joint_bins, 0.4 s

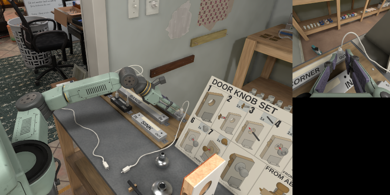R joints -77 87 78 104 85 51 6, 834 116 81, 67 -41 -62, -52 -85 0, 24. Torso joints 567. Base. Camera 220 -404 659, 55 62 -56, 77 -64 4

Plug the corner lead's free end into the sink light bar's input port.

118 169 124 160 124 162 66 51 128 128 128 128
